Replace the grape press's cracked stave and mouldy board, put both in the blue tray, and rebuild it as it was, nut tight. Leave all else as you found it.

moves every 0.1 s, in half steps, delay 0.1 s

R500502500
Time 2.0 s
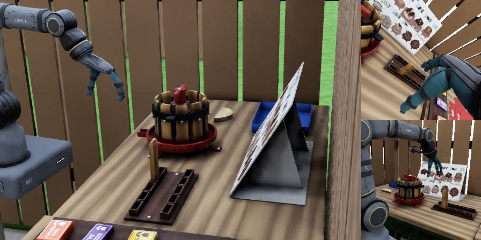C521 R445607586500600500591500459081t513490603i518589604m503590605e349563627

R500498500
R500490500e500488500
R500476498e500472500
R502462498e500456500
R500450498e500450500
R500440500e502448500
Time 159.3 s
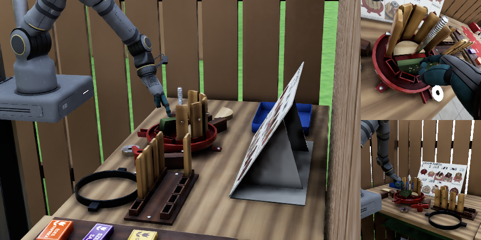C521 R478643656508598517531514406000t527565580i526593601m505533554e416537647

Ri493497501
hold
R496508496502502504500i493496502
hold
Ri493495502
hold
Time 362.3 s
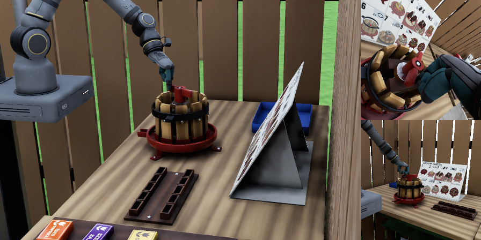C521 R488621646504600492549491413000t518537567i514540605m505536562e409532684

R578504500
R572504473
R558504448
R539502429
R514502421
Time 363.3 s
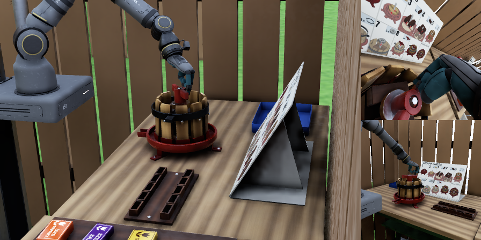C521 R498622628504600492549491413000t518537567i515539604m505536562e417535677

R426504525i499504501
R439504548i499505501
R459504565
R483504575
R512504577i499503500
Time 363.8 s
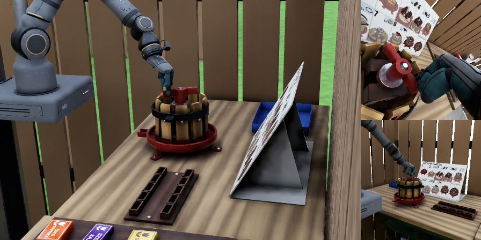C521 R484622636505600492549491413000t518537567i514542605m505536562e407530682

R533504568i499502500
R548504553i499502500
R550504532i499502500
R547504517i499502500
R534502506i499503500
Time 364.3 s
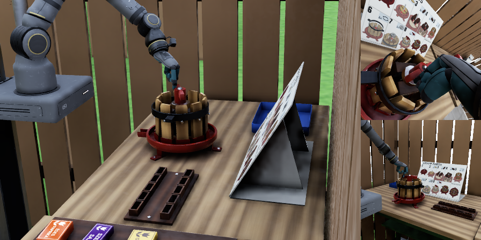C521 R492622649504600492549491413000t518537567i514541605m505536562e412534686

R522502502i499504500
hold
Ri499505501
Ri499506501
Ri499506501
R500502500i499507501
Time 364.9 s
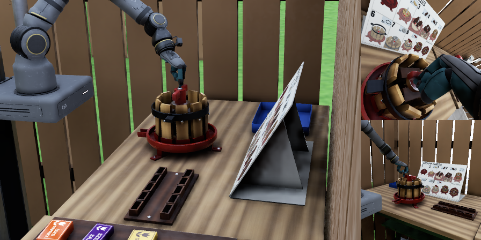C521 R495622649504600492548491413000t518537567i515540604m505536562e413535686

R494502500
R486502499i498507501
R478500496i499507501
R480488495i500501500
R486470497i500498499
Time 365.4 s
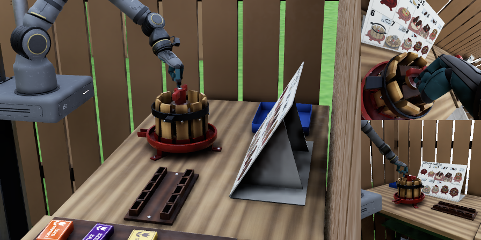C521 R492621649504600493549491413000t518537567i514543605m505536562e411533686

R488450501i500498499
R480430507i500501500
R465422521i500501501
R446428534
R441446538
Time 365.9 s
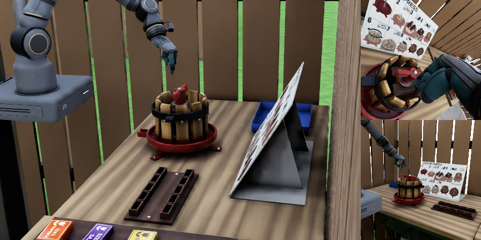C521 R486607652505600493549491413000t518537567i515540604m505536562e399526680

R446464534
R462480523
R479492512
R492498505
hold
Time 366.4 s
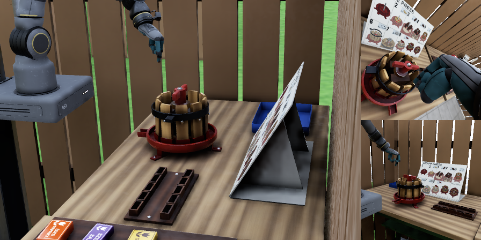C521 R478601657505600492549491413000t518537567i515540605m505536562e391522674

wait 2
Rt500500502i499503501m500500501
Rt499498515i499515504m500501510
Rt497484532i500527504m499510528
Rt496464534i502538500m500535539
Rt496456520i504531498m501546531
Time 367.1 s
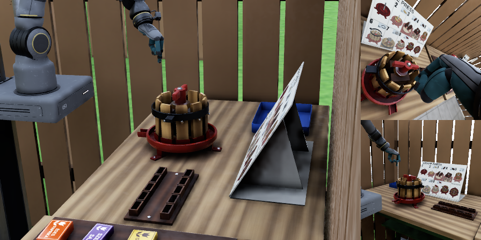C521 R478601657504600492549491413006t516531591i514559608m504540583e391522674

Rt498468506i505524496m501542514
Rt499483499i504512497m501524502
Rt500493499m500511500
Rm500504500
hold
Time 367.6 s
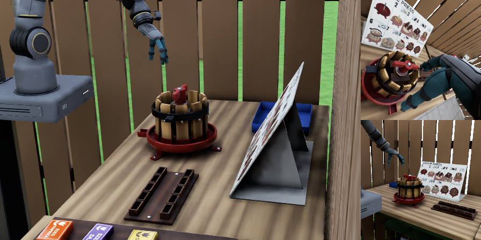C521 R478601657504600492549491413081t513490604i519588605m505589606e391522674

hold
hold
hold
hold
hold
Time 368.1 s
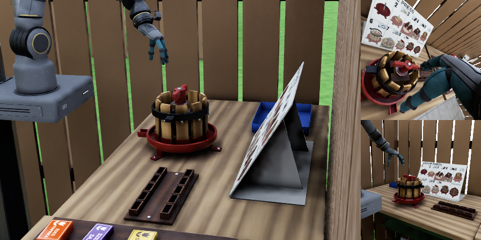C521 R478601657504600492549491413081t513490603i520589604m505589606e391522674

hold
hold
hold
hold
hold
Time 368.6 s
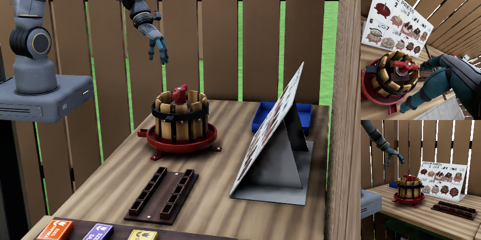C521 R478601657504600492549491413081t513490603i520589604m505589606e391522674

done
